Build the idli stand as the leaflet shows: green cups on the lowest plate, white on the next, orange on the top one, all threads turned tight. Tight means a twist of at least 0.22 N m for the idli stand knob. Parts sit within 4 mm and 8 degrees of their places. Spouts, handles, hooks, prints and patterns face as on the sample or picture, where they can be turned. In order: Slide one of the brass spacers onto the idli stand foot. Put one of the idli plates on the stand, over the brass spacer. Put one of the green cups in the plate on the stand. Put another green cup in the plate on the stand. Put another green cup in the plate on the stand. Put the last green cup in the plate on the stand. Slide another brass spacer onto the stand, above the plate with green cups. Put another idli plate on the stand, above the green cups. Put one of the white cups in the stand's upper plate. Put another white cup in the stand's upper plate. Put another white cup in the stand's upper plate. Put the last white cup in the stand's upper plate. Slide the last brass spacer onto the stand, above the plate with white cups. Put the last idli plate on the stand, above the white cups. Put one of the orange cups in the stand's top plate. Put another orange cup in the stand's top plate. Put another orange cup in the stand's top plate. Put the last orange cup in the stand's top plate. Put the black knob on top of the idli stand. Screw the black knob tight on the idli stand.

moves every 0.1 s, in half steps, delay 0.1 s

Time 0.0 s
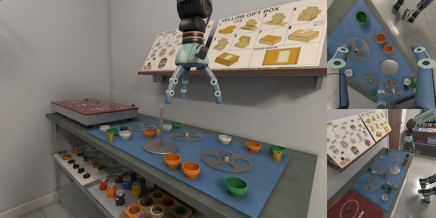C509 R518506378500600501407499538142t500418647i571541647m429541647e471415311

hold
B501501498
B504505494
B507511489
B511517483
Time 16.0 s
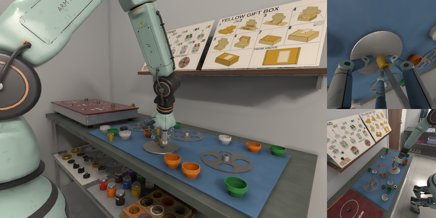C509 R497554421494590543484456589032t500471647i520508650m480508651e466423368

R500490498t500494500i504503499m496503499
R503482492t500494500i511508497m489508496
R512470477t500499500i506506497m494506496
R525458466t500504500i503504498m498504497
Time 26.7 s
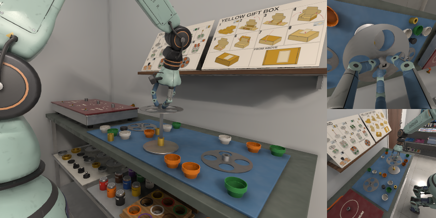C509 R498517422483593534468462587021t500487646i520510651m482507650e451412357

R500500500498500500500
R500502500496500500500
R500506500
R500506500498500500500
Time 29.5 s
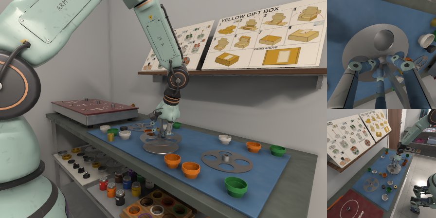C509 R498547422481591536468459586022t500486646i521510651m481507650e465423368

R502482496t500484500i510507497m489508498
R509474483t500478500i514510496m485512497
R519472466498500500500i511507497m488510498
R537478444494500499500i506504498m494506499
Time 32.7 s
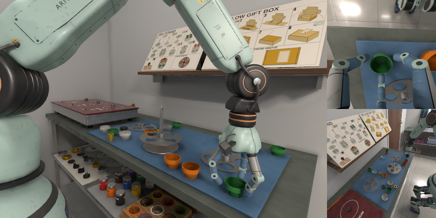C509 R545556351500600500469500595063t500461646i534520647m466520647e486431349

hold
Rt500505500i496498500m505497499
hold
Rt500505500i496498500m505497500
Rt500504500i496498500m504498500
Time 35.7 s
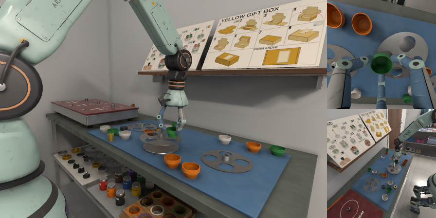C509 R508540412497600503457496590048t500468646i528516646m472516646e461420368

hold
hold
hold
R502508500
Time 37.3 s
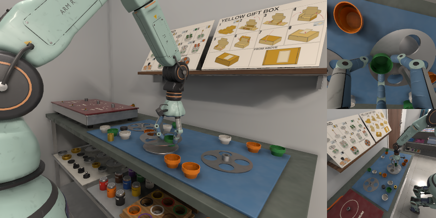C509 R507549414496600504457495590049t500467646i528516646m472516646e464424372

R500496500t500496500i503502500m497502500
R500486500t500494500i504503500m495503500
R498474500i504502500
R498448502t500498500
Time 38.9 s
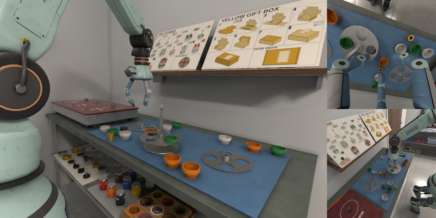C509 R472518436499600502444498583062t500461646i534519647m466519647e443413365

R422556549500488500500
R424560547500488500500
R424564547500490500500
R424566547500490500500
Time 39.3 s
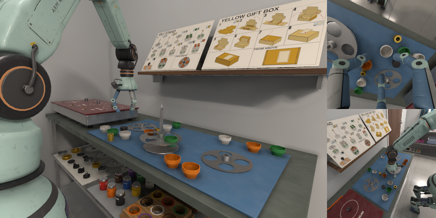C509 R455531447499600501437499578062t500461646i534519647m466519647e441417376

R430566544500490500500
R435566540500492500500
R445558533
R460542524500498502500
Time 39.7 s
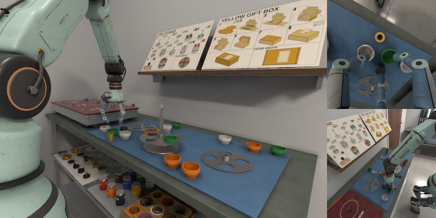C509 R441545457500600500433500574062t500461646i534519647m466519647e438425389

R477526514
R491512507502498500500
hold
hold
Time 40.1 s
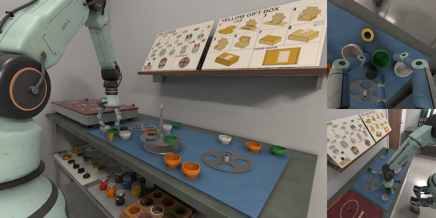C509 R436550460500600500432500573062t500461646i534519647m466519647e436430395

hold
R500506500
R500512500
R502520500
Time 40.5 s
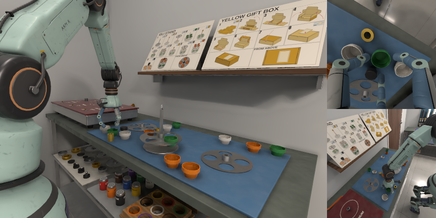C509 R436551460500600501432499573062t500461646i534519647m466519647e436430395

R502526498
R502524498
R500514500
R500508500
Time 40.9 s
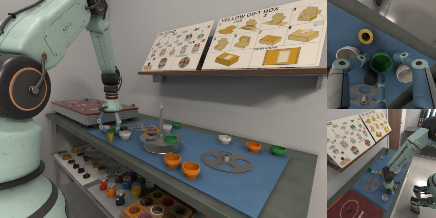C509 R436555459500600500432500573062t500461646i534519647m466519647e436432397

hold
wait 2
Rt500505500i496498500m505498500
hold
Rt500505500i496498500m504497500
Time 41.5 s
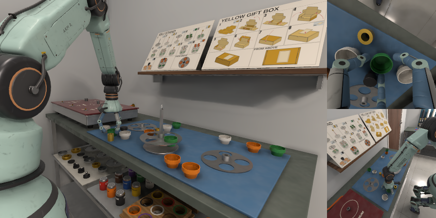C509 R436556459500600501432499573060t500462646i533519647m467519647e436433398

Rt500505500i496498500m504497500
Rt500505500i496498500m504497500
Rt500501500i499499500m502499500
Rt500503499i494497498m506497498
Rt500507497i490494496m510494496
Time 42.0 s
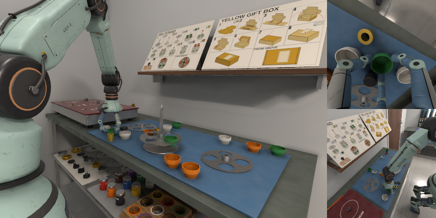C509 R436556459500600501432499573051t500468647i529517647m471517647e436433398

Rt500509497i488493496m512493496
hold
R500494500
R500484500
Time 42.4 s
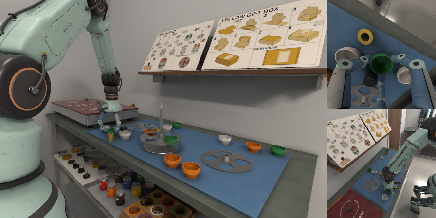C509 R436556459500600501432499573049t500468646i529516646m472516646e436433398

R507466493
R517448484
R534442471500496500500
R552450455500492500500
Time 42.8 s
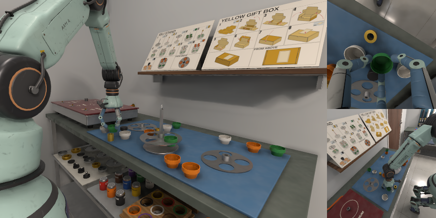C509 R438549458500600501432499573049t500468646i529516646m472516646e437428393

R567458444500490500500
R575470435500490498500
R576480435502490498500
R575486435502490498500
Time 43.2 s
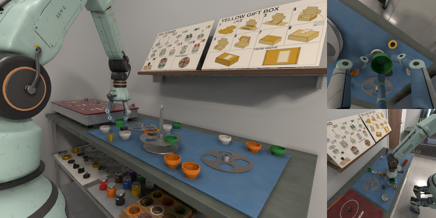C509 R451540446500600502427499568049t500468646i529516646m472516646e441420381

R575488435500490496500
R576490435500490496500
R576494433500490498500
R576498433500490498500
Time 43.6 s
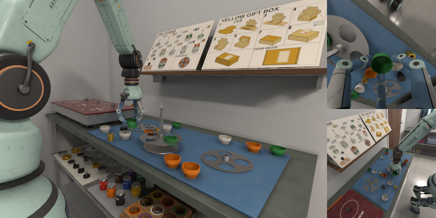C509 R468537431502600503422499562049t500468646i529516646m472516646e444415370

R573506439500492496500
R561516446500494496500
R545520460
R528518475
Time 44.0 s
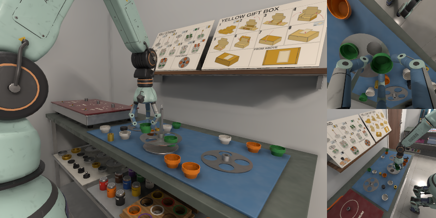C509 R483539418503600504418500557049t500468646i529516646m472516646e448414365

R515512489m510493497
R506506495500500500500
hold
hold
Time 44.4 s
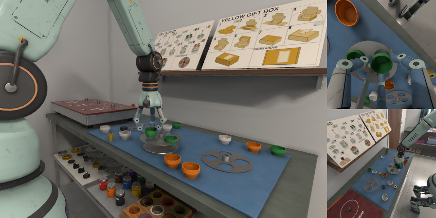C509 R487541414503600504418500557049t500468646i528516646m472516647e450415365

hold
R498506502500500498500
R498514502500498498500
R500524500
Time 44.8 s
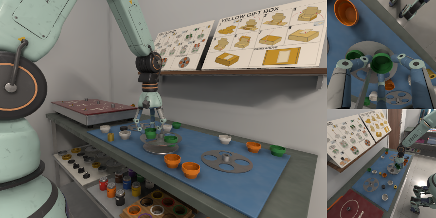C509 R487542414504600504418501557049t500468646i528516646m472516647e450415365

R502530498
R502526500
R500518500
hold
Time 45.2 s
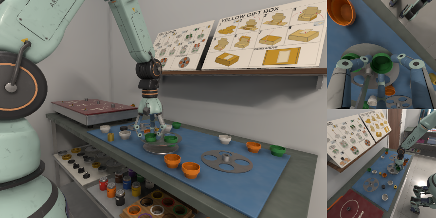C509 R487548414504600504417501556049t500468646i528516646m472516647e452417369

hold
hold
Rt500504499i495497499m505497498
R500498500t500501500i499500500m501500500
Rt500498500i502501500m498501500
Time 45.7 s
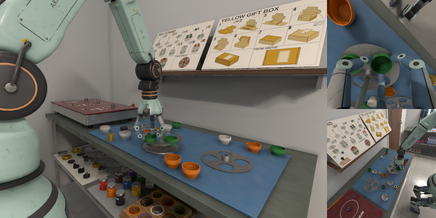C509 R487549414504600504417501556049t500468646i528516646m472516647e453418369

R500496500t500496500i503502500m496502500
R498490500t500495500i504502500
R492484501t500497500i502501500m497502500
R477476508502498500500t500498500i502501500
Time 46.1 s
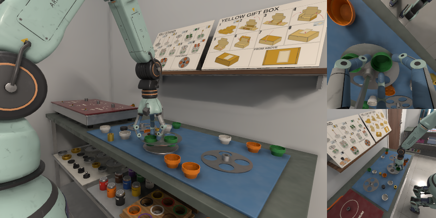C509 R487547414504600504417501556057t500464647i531518647m469518647e452417368

R460470522502492498500
R452476544502482496500
R454484564502472496500
R464490573503466494500
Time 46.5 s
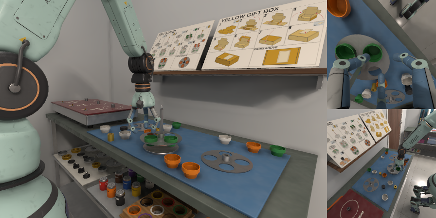C509 R479542419506600505414502550060t500462647i533519647m467519647e447415367

R477494574503464494500
R488496571503466494500
R496498573503466494500
R504498572503466492500
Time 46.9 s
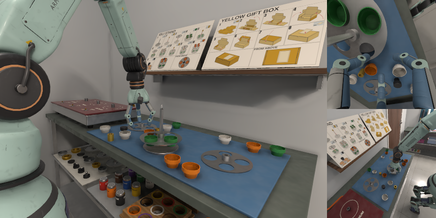C509 R474540436509599509404506526060t500462647i533519647m467519647e446417373

R515498573503464492500
R524500568503466492500
R530500566503466490500
R536498563503466490500
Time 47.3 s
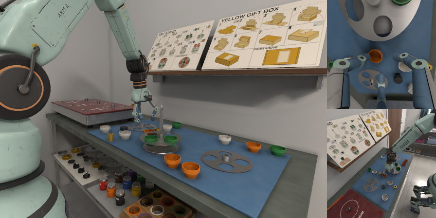C509 R477540452512598513401512500060t500462647i533519647m467519647e448422381

R542500561503466490500
R547502558503466488500
R549502556501466488500
R549502554501466488500
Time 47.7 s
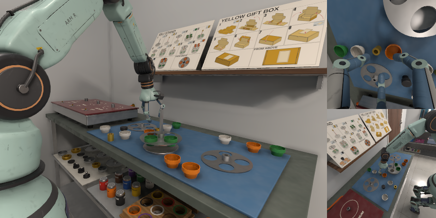C509 R487540465516597518405520475060t500462647i533519647m467519647e451429388

R549504552501466488500
R551506552501466488500
R553510551501468486500
R553514553501468486500
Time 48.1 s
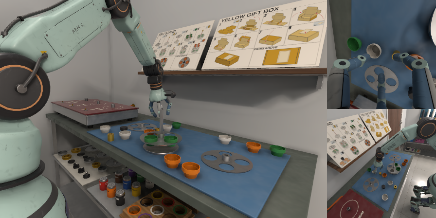C509 R498540477519596522417528451060t500462647i533519647m467519647e456437395

R551516556501468486500
R549524556501474488500
R543530552499482492500
R530526540
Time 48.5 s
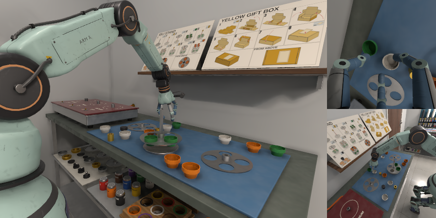C509 R510544489522594526434534433060t500462647i533519647m467519647e461449402

R514520525502498498500
R505510512
hold
hold
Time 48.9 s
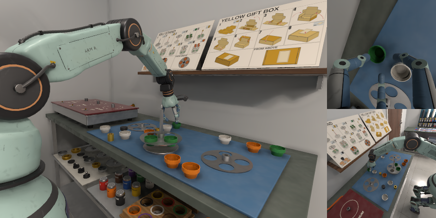C509 R514548495523594527437535431060t500462647i533519647m467519647e463458406

hold
R500502500t500512500i490494500m511494500
R500504500
R500508500t500512500i489494500m511494500
R500508500t500508500i492496500m507496500
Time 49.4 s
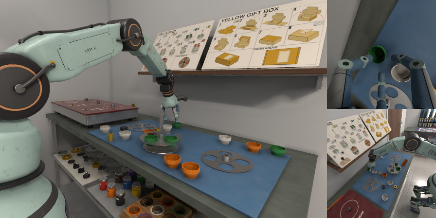C509 R514549495523593527437536431044t500471647i527515647m474515647e463458406

R500508500t500504499i495497498m505497498
R500508500t500504500i496498500m504497500
R500510500t500502499i497498499m503498499
R500512500500498498500t500505499i494497498m506496498
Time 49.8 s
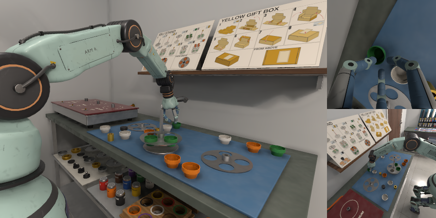C509 R514551495523593527437536431028t500478646i519511646m481511646e464459407

R500518500t500501500i499500500m501500500
R500522500500500500500t500503499i497498498m504498498
R500522500t500499501i501500501m500500501
R500516500t500503499i497498499m504498499
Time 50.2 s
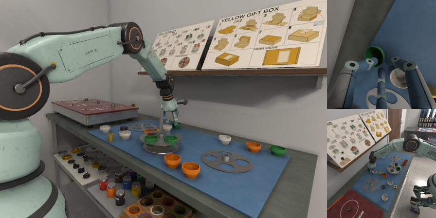C509 R514554495524593527438536430020t500481646i516509645m485509645e464461408

R500508500t500499501i501501501m499501501
R500502500t500503499i497498499m504498499
Rt500498501i502501502m497502502
hold
Rt500503501i498499501m502499501
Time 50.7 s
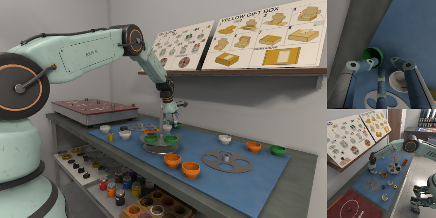C509 R514557495524593527438536431017t500483646i514508645m487508645e464462408

Ri496498500
Rt500505500m505497500
Rt500505500i496498500m505497500
Rt500505500i496498500m504497500
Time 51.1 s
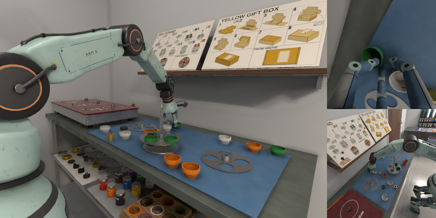C509 R514557495524593527438536431012t500486647i513507646m488507647e464462408

Rt500505500i496498500m505497500
Rt500500499i496497500m501499500
Rt500502499i499499499m503498498
Rt500506497i496497497m506496496
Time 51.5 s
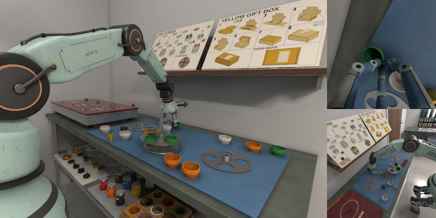C509 R514557495524593527438536431005t500489647i509506647m492505648e464462408

Rt500510496i493495495m510494494
R500498500i492495495m509493494
R500488500i493495496
R498474496t500508496
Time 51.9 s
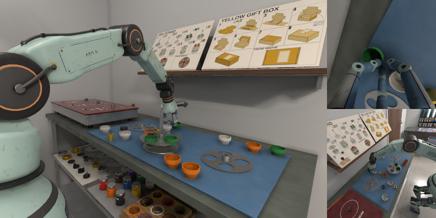C509 R514557495524593527438536431002t500490647i507505646m494505646e464462408

R490456483500506500500m507493495
R481440466498512502500i494495496
R471438442498520504500
R463444425497528506500
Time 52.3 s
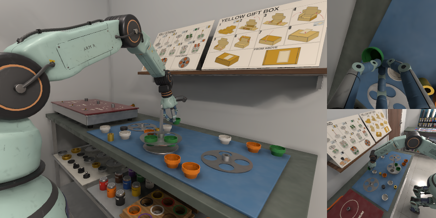C509 R512548492524593526435536433001t500490647i507505645m494505646e462453405

R456458416497532506500
R454470410495532507500
R454480408495530507500m506492495
R452484408495532507500
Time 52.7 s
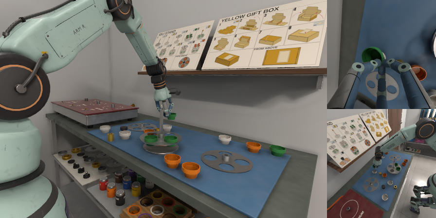C509 R503538473525595519420532449001t500490647i507505645m494505646e456435393

R451490406495532507500
R453496406495530507500
R453502406494522505500i495495497
R454508408494514503500
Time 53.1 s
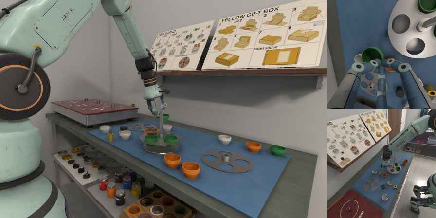C509 R492536453525596511409527469001t500490647i507505645m494504646e450424382

R456514418
R461520427
R476524452
R490522477
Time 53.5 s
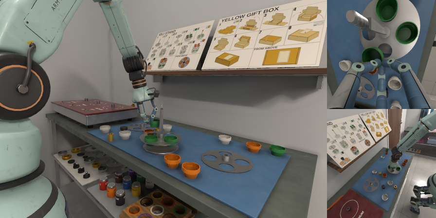C509 R482539434524597508407526474001t500490647i507505646m494504646e445417373

R497512492
hold
Rt500509495i496495497m505491495
R500500500
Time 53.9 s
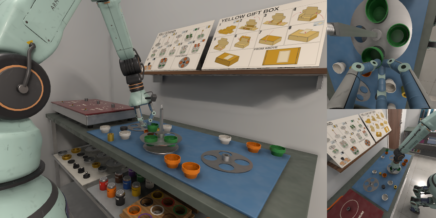C509 R480541431524597507407525474001t500490647i507505646m494504646e445417373

R500502500
R500508500
R500516500502502500500
R500526500
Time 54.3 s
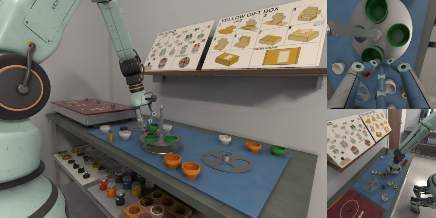C509 R480543431524597507407525474001t500490647i507504645m494504646e445417373

R500532498
R500526500
R500518500
hold
